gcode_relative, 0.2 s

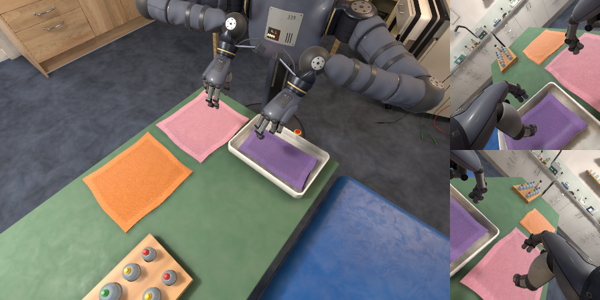R 453 -83 131, 2 0 -100, 100 -7 2, 57, tips 14 11 124, 24 82 125, 6 82 125, -10 40 66, -21 39 60. L 500 112 131, 2 -1 -100, -93 37 -2, 56, tips 15 -11 124, 24 -83 126, 6 -82 125, -10 -40 66, -22 -39 60. Base. Camera 959 199 679, -49 -26 -83, -46 89 0

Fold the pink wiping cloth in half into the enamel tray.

T1 G91 G1 X1.8 Y-37.1 Z-5.4 A0.0 B0.0 C0.0 S56.9
T2 G91 G1 X2.4 Y-37.0 Z-4.5 A0.0 B0.0 C0.0 S56.5
